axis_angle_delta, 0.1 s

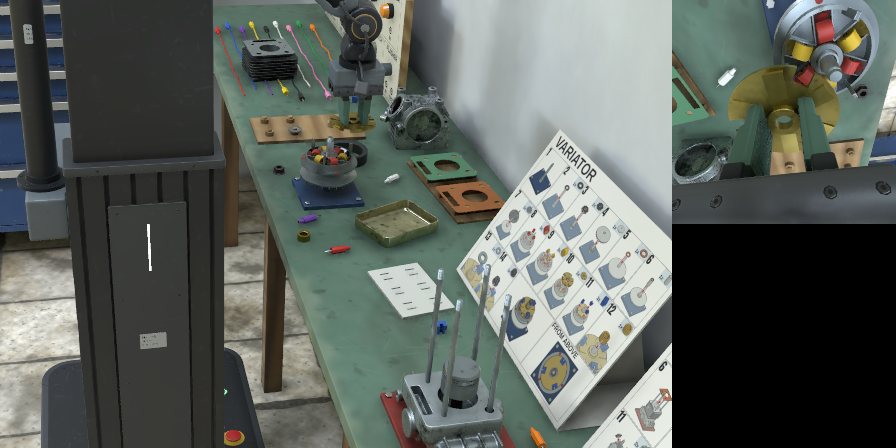R 23 -409 159, -1 1 -100, -1 100 1, 26. Base. Camera -1686 82 946, 83 -23 -50, -23 -97 6

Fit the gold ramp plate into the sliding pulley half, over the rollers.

position: -0.3 0.8 0.0; rotation: 0.01 -0.01 1.00 0.5; gripper: 0.0
base: 0.0 0.0 0.0
